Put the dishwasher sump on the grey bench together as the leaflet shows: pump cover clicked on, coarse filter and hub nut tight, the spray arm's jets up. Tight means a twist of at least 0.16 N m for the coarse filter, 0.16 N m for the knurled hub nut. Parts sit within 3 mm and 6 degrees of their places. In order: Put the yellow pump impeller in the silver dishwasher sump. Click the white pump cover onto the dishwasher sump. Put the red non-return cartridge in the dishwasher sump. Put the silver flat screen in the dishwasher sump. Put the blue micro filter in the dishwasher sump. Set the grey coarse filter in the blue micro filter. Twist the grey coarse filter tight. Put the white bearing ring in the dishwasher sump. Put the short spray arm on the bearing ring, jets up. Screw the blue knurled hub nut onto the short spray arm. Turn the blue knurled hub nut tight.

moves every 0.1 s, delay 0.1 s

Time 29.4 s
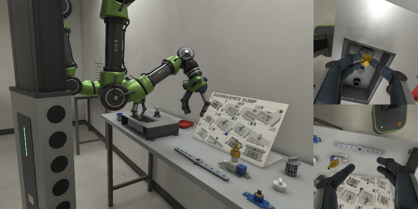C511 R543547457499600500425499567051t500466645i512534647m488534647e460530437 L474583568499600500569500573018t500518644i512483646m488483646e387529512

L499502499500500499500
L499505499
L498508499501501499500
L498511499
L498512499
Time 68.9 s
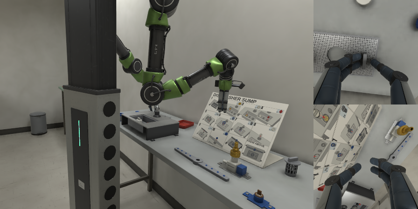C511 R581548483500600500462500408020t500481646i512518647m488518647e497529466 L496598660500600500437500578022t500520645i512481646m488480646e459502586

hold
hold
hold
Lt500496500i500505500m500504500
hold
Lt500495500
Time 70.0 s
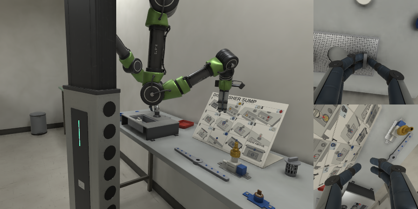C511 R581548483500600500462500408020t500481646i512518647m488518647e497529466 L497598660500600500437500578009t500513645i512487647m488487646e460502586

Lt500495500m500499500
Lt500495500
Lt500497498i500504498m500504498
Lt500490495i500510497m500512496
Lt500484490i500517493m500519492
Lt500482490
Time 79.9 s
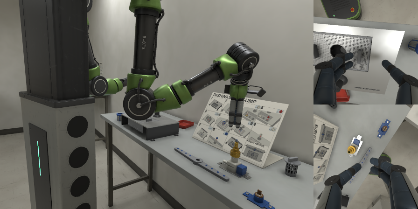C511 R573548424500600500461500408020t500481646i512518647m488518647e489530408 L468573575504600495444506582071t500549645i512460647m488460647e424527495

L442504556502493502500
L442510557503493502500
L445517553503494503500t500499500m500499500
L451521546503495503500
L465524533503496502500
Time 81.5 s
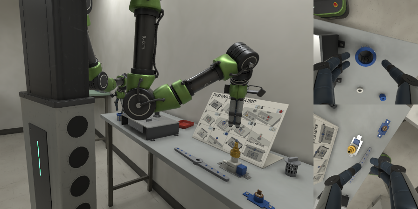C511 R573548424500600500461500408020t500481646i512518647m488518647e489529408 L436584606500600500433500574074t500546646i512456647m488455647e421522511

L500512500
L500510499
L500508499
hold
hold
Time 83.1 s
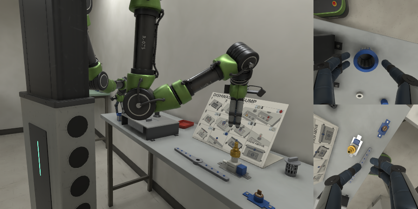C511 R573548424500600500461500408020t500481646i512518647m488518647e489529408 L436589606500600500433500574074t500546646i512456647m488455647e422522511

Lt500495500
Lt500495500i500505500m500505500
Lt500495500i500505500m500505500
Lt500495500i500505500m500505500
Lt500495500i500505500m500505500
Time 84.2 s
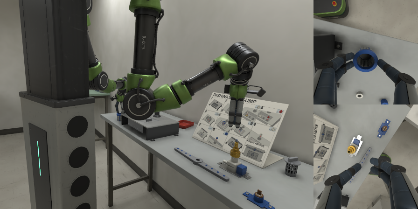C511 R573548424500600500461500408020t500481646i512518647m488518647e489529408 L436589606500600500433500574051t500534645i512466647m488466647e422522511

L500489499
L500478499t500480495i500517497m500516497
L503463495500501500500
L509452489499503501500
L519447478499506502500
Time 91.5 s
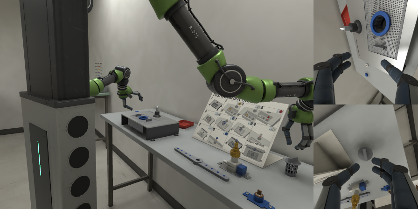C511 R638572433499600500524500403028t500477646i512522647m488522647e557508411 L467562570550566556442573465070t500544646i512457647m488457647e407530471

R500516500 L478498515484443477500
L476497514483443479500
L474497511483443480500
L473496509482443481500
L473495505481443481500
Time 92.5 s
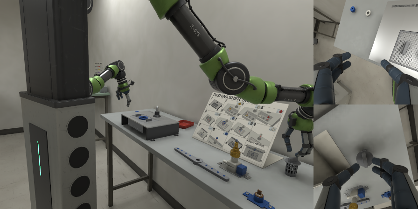C511 R639577433500600500524500403028t500477646i512522647m488522647e558508411 L446559575490587548578537450070t500544646i512457647m488457647e411530479

L481490489476445481500
L484490489476447482500
L486491491478451483500
L488492493481458485500
L491495495485467487500
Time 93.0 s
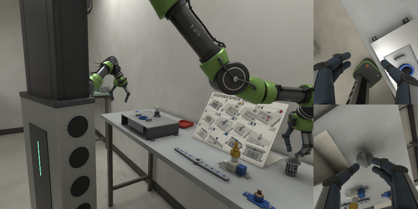C511 R639577433499600500524500403028t500477646i512522647m488522647e558508411 L440556570491599513600508505070t500544646i512457647m488457647e411530483

L494496496490477491500
L496498498494487495500
hold
L498499500499498499500
hold
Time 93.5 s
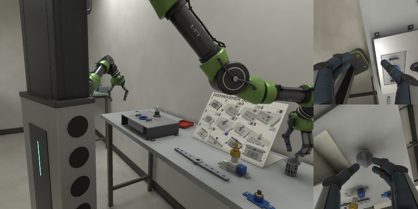C511 R639577433500600500524500403028t500477646i512522647m488522647e558508411 L439555569500600500595500530070t500544646i512457647m488457647e411530484

hold
hold
hold
hold
R498498501 L498501500
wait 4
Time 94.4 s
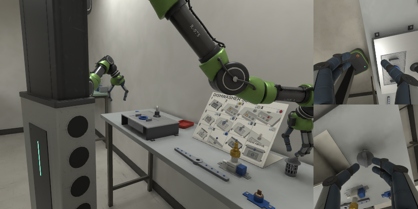C511 R639577433500600500524500403028t500477646i512522647m488522647e558508411 L439555569500600500595500530070t500544646i512457647m488457647e411530484

R499505500500495499500
R500512501500491499500
R500516501
R500515500
R499513500500498500500
R498510499
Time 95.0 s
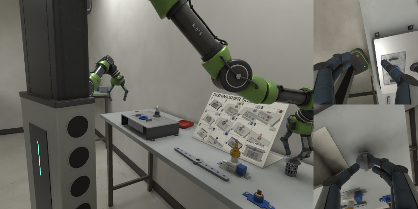C511 R639581433500600500531500405028t500477646i512522647m488522647e560505412 L439555569500600500595500530070t500544646i512457647m488457647e411530484

R498506500
hold
R499500500
hold
hold
hold
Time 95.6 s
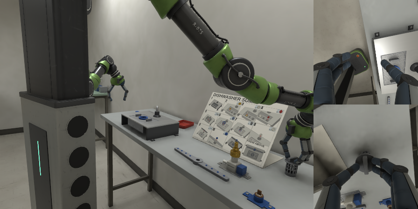C511 R639584433500600500532500405028t500477646i512522647m488522647e561504412 L439555569500600500595500530070t500544646i512457647m488457647e411530484

hold
Rt500504500i500495500m500495500 Lt500496500i500504500m500504500
Rt500505500 Lt500488500i500512500m500512500
Rt500505500i500494500m500495500
Rt500505500i500494500m500495500 Lt500495499i500504500m500504500
Rt500505500i500494500m500495500 Lt500497500i500502500m500502500
Rt500505500i500494500m500495500 Lt500494499i500504499m500504499
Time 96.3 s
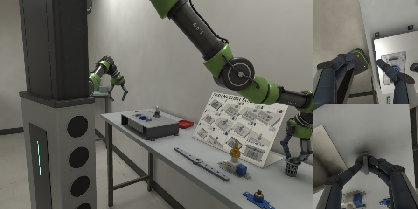C511 R639584434500600500532500405016t500482646i512515647m488516647e562504412 L439555569500600500595500530050t500534645i512467647m488467647e411530484

Rt500505500i500494500m500494500 Lt500487497i500510498m500510498
Rt500506500i500497500m500494500 Lt500497500i500503500m500503500
Rt500506500i500500499m500494500 Lt500503501i500499501m500499501
Rt500505498i500495498m500496498 Li500496501m500496501
Rt500512494i500489495m500490495
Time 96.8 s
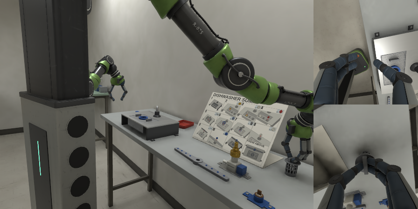C511 R639584433500600500532500405007t500487646i512512647m488511648e561504412 L439555569500600500595500530039t500528645i512472646m488472646e411530484

Rt500519489i500483492m500484491 Lt500502500
R499498500t500520489i500482492m500483492 L497499499500499500500
R498488500 L488497495500497500500
R499474500 L476494489500493500500
R500454499500499498500 L459490481500488500500
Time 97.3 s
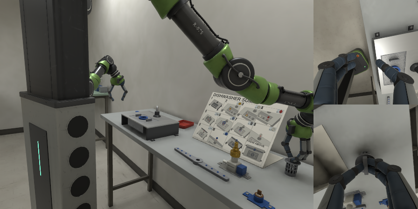C511 R639583434500600500532500405004t500489645i512510646m488510646e560505412 L437555568500600500595500532046t500532645i512469647m488469646e411530482

R503436498499498495500 L446487475500484500500
R510420496497494487500 L439485472500483500500
R519409496495490477500 L440485473500483500500
R523408501492483467500 L449487477500485501500
R523412510490476460500 L460491482500488501500
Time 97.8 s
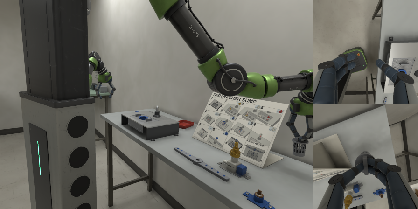C511 R644555432517598498538491408004t500489645i512510646m488510646e555510412 L416549558501600500586499551046t500532645i512469647m488469646e411530471

R515423526488468457500 L475495489
R505432541486462456500
R492444555486459460500 L494499498
R482454563486458464500
R473465568487458469500
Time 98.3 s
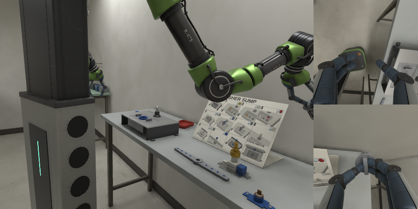C511 R649525446569572506559449437004t500489645i512510646m488510646e544516418 L409548555500600500581500558046t500532645i512469647m488469646e412530469

R467473570488459473500
R462480571489460476500
R459484571489460478500
R455488569489461479500
R452491567489461480500
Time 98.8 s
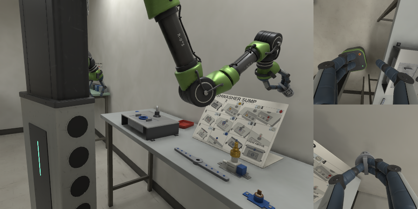C511 R635515476578548540558420483004t500489645i512510646m488510646e533521423 L408548554500600500581500558046t500532645i512469647m488469646e412530469

R448494565489462481500
R446496563489462482500
R443498560489462483500
R441500558489462483500
R439503555489462483500
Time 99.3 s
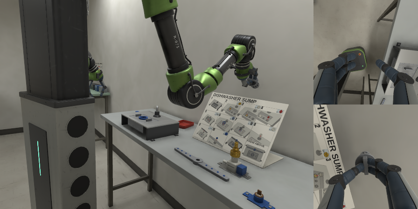C511 R613513503559538571533408522004t500489645i512510646m488510646e525523427 L408548555500600500581500558046t500532645i512469647m488469646e412530469

R437504553489462482500
R435505551489462482500
R433506549489461482500
R431508546489460481500
R430509544489460481500
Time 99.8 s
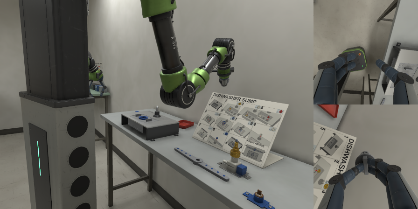C511 R586515524525540588491410543004t500489645i512510646m488510646e519524432 L408548555500600500581500558046t500532645i512469647m488469646e412530469

R428510541488459480500
R428511539488458478500
R427512537487457477500
R426512536487456475500
R425511536486454473500
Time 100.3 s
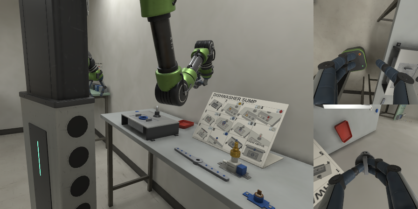C511 R559520539490551585446425539004t500489645i512510646m488510646e515524437 L408548555500600500581500558046t500532645i512469647m488469646e412530469

R424511536485453471500
R424510538483452468500
R424510539482452466500
R424510539480452465500
R423512537478454464500m500483492
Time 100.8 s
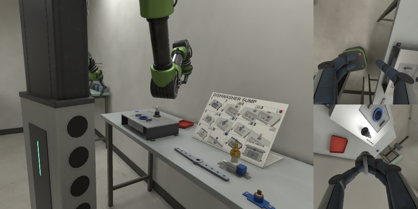C511 R525526556470580552406467495004t500489645i512510646m488510646e506517455 L408548555500600500581500558046t500532645i512469647m488469646e412530469

R422517531477458466500
R423525523476462468500
R427537510475468472500
R433547497476474477500
R444554487478480482500
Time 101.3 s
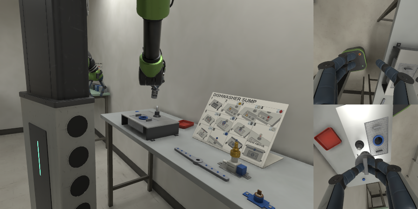C511 R494537565494599509415500448004t500489645i512510646m488510646e489507469 L408548555500600500581500558046t500532645i512469647m488469646e412530469

R457556481482485487500
R472551483488490491500
R484541487493494495500
R492526493
hold
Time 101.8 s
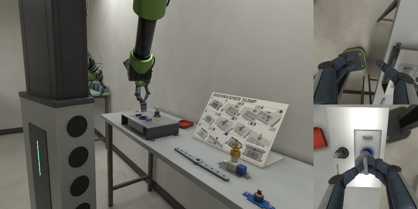C511 R480556559510599489425500434004t500489645i512510646m488510646e482505470 L408548555500600500581500558046t500532645i512469647m488469646e412530469

hold
hold
hold
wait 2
R501499498
R502499497 L502499498
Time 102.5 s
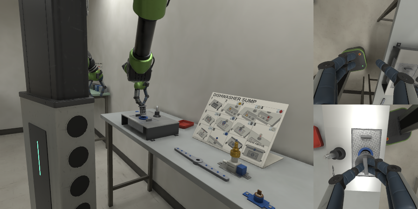C511 R480559559511599488426500433004t500489645i512510646m488510646e482505469 L408548555500600500581500558046t500532645i512469647m488469646e412530469

hold
hold
hold
hold
R500503498 L500499498
R500506498
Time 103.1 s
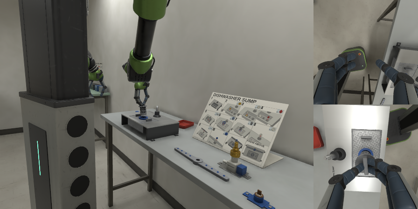C511 R480559558511599488426500433004t500489645i512510646m488510646e482506469 L409548555500600500581500558046t500532645i512469647m488469646e412530468

R500507498
R500507498
R501505498
R501504498
R500503499t500518491m500482491
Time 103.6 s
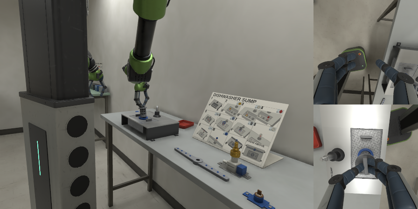C511 R480562558511599488426500433004t500489645i512510646m488510646e482506469 L409548555500600500581500558046t500532645i512469647m488469646e412530468

R499503499
R498502500
R499503499
R500503498501500501500
R502504496502500502500
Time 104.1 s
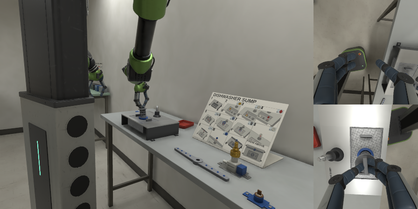C511 R480564558511599488426500433004t500489645i512510646m488510646e482506469 L409548555500600500581500558046t500532645i512469647m488469646e412530468

hold
hold
R501499499501500501500
hold
hold
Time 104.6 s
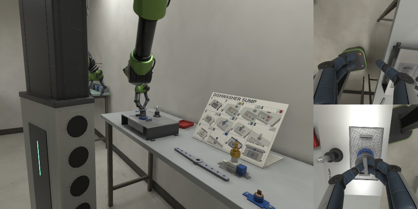C511 R480565558509599490426500433004t500489645i512510646m488510646e483507468 L409548554500600500581500558046t500532645i512469647m488469646e412530468

hold
R503504496503500503500t500521489i500481491m500480490
R505509493506500505500t500522488i500480491
R506514492507500507500m500479489
R505516493506500507500
R504517495505500505500
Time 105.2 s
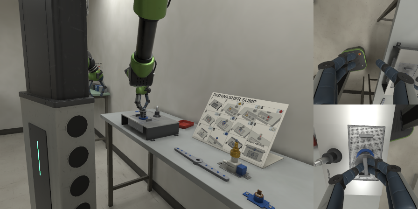C511 R481568557503600495426499433004t500489645i512510646m488510646e485512462 L409548555500600500581500558046t500532645i512469647m488469646e412530468

R502517497 L500499499
R501514498
R500512499
R500509498
R500506498500503500500
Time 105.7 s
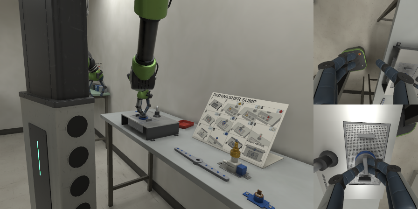C511 R482574556500600498426499433004t500489645i512510646m488510646e486513461 L408548555500600500581500558046t500532645i512469647m488469646e412530469

R501502498500517501500
R500501498500534502500
R501501499499552503500
R501500498499564505500
R501500498499572506500
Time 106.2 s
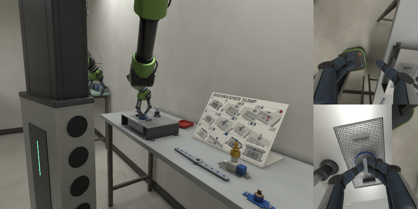C511 R482575556497600499409497458004t500489644i512510646m488510646e485509465 L409548554500600500581500558046t500532645i512469647m488469646e412529468

R501500498500575506500
R501499497501576506500
R501499497502576504500
R500499497501576503500
R500499497500576502500
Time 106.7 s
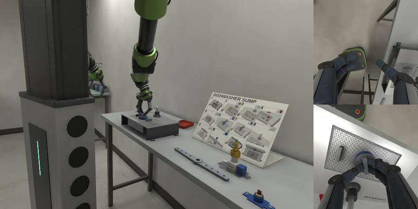C511 R482575556491599508424488563004t500489644i512510647m488510646e486494481 L409548555500600500581500558046t500532645i512469647m488469646e412530468

R500499498500576501500t500521490
R500499498500575501500
R499499498500570500500
R500499498500561501500
R500499498500542501500
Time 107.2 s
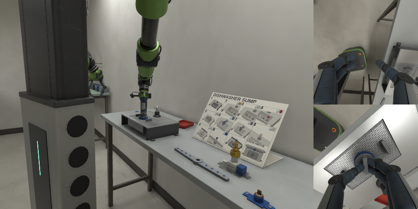C511 R482575556502599512514487598004t500489644i512510647m488510647e491491484 L408548555500600500581500558046t500532645i512469647m488469646e412530468

R500499498500523501500
hold
hold
hold
hold
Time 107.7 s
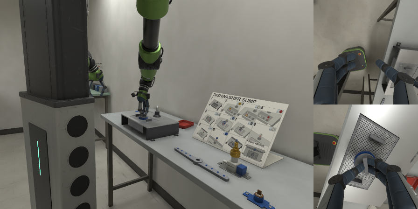C511 R482576556505599511541488590004t500490644i512510647m488510647e492492483 L408548555500600500581500558046t500532645i512469647m488469646e412530468

Rt500510496i500489496m500488495
Rt500499500i500499500m500499500
Rt500498500i500501500m500501500
Rt500497500i500503500m500503500
Rt500497500i500504499m500504499
Rt500491500i500510499m500509499
Rt500480501i500516500m500516500
Rt500472501i500518500m500518500
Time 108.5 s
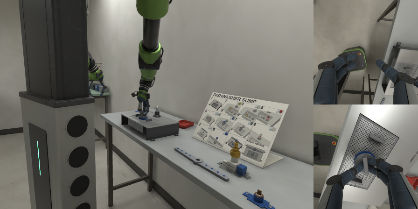C511 R482575556505599511541488590013t500485644i512515647m488515646e492493483 L409548555500600500581500558046t500532645i512469647m488469646e412530468

Rt500472500
Rt500477500
R500499498t500499500
Rt500508501
Rt500511501
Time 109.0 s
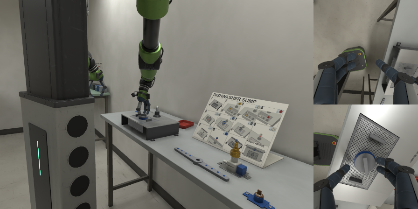C511 R482576556505599511541488590061t500454644i512533647m488533647e492493483 L409548555500600500581500558046t500532645i512469647m488469646e412530468

hold
hold
hold
R500499498500491500500
R500498499500476500500
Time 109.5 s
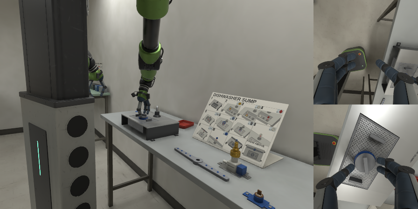C511 R482576556505599511541488590051t500465645i512533647m488533646e492493483 L409548555500600500581500558046t500532645i512469647m488469646e412530468

R500497499500457500500
R501497499500442500500
R501498498500432500500
R501498497500427500500
R501498497499426499500
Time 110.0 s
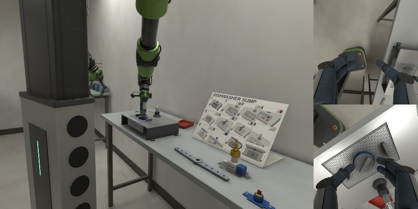C511 R482575557496599512475487596051t500465645i512533647m488533646e489489485 L409548555500600500581500558046t500532645i512469647m488469646e412530468

R500499497499425498500
R500499498498425496500
R500500498498425494500
R500499498498425492500
R500500498500426491500
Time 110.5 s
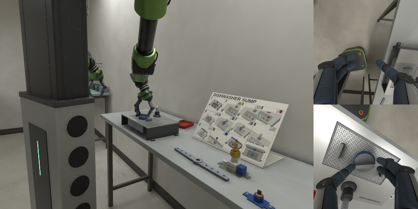C511 R482575556491600501402491515051t500465645i512533647m488533646e485501475 L409548555500600500581500558046t500532645i512469647m488469646e412530468

R499500497501425492500
R500500497503425494500
R501499497503428496500
R501499498503434498500
R501498499503449499500
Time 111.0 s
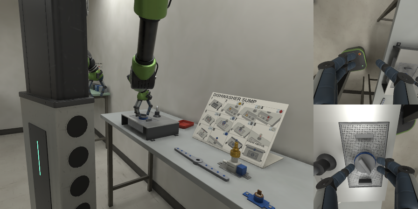C511 R482575556499600498429498430051t500465645i512533647m488533646e486513461 L409548554500600500581500558046t500532645i512469647m488469646e412530468

R501498500502469499500
hold
hold
hold
hold
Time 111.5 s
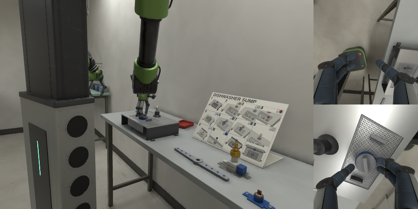C511 R482575556501600500458500409051t500465645i512533647m488533646e489517455 L408548555500600500581500558046t500532645i512469647m488469646e412530469

Rt500504500i500496500m500496500
Rt500505500i500495500m500495500
Rt500505500i500495500
Rt500505500i500495500m500495500
Rt500505500i500495500m500495500
Rt500505500i500495500m500495500
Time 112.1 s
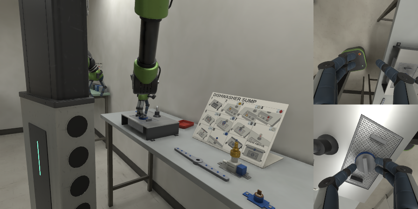C511 R482575556501600500458500409041t500471645i512528647m488528647e489517455 L409548555500600500581500558046t500532645i512469647m488469646e412530468

Rt500505500i500495500m500495500
Rt500505500i500495500m500495500
Rt500505500i500495500m500495500
Rt500505500i500495500m500495500
Rt500505500i500495500m500495500
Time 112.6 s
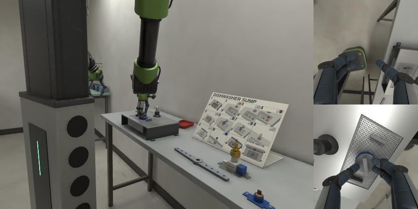C511 R482575556501600500458500409024t500479645i512520647m488520647e489517455 L409548555500600500581500558046t500532645i512469647m488469646e412530468

Rt500505500i500495500m500495500
Rt500505500i500495500m500495500
Rt500505500i500495500m500495500
Rt500505500i500495500m500495500
Rt500505500i500495500m500495500
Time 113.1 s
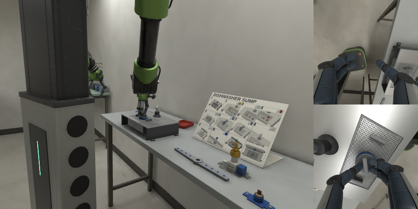C511 R482575556501600500458500409011t500485645i512514647m488514647e489517455 L409548555500600500581500558046t500532645i512469647m488469646e412530468

Rt500500499i500495500m500495500
Rt500505498i500496499m500497499
Rt500514493i500490495m500490495
Rt500523488i500484491m500484491
Rt500525487i500482491m500482491
Ri500482491
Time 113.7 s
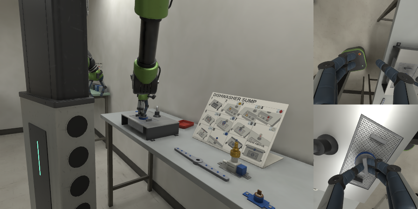C511 R482575556501600500458500409004t500489644i512510646m488510646e489517455 L409548555500600500581500558046t500532645i512469647m488469646e412530468

R500499498500503500500t500523488
R500499498500515501500
R500499498500531501500
R500499498500548501500
R500499498500560501500
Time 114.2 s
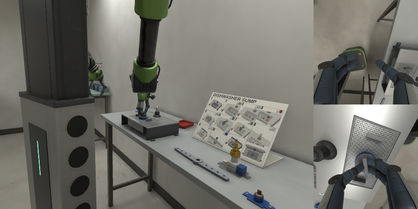C511 R482575556499600499441499419004t500489644i512510646m488510646e488516456 L409548555500600500581500558046t500532645i512469647m488469646e412530468

R500499498499567502500
R501499498498570504500
R501498498498571505500
R501498498499572506500
R501498497500572506500
